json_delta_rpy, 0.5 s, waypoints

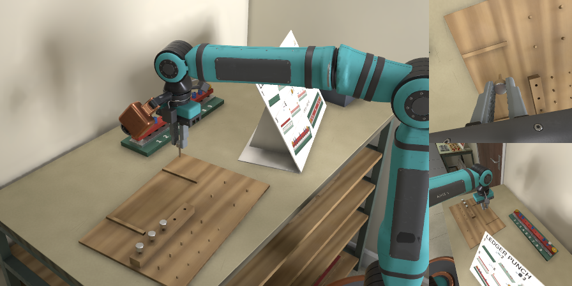R 619 208 158, -1 1 -100, -100 -7 1, 17. Base. Camera -143 1001 878, 53 -65 -55, -78 -63 0

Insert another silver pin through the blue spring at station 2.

{"arm": {"position": {"x": 119.3, "y": -163.1, "z": 18.8}, "rotation": {"roll": -0.6, "pitch": -0.2, "yaw": 0.0}, "grip": 0.00}, "base": {"forward": 0.0, "left": -0.1, "turn_left": 0.0}}
